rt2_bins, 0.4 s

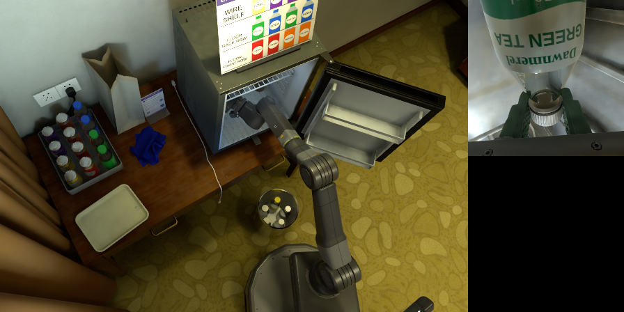R 781 462 1016, 57 79 23, -81 59 0, 32. Base. Camera -70 536 2343, 38 -10 -92, -6 -99 9

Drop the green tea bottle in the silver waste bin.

0 125 125 129 128 129 128 193 128 128 128
